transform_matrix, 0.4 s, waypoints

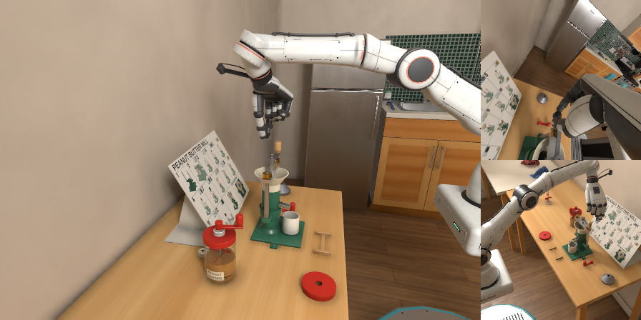R 746 -1 319, 1 -1 -100, -26 -97 0, 6, tips 21 47 177, 23 85 179, 9 64 90, -15 60 80, -31 60 72. Base. Camera 545 945 568, 28 -90 -34, -96 -29 -1
matrix: 0.966 -0.259 0.009 0.746 -0.259 -0.966 -0.007 -0.001 0.011 0.005 -1.000 0.319; gripper: 0.006; thumb: 0.021 0.047 0.177; index: 0.023 0.085 0.179; middle: 0.009 0.064 0.090; ring: -0.015 0.060 0.080; little: -0.031 0.060 0.072
base: 0.000 0.000 0.000

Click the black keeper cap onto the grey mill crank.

matrix: 0.942 -0.337 -0.006 0.712 -0.337 -0.942 0.000 0.075 -0.006 0.002 -1.000 0.341; gripper: 0.000; thumb: 0.022 0.057 0.174; index: 0.024 0.075 0.176; little: -0.030 0.059 0.072
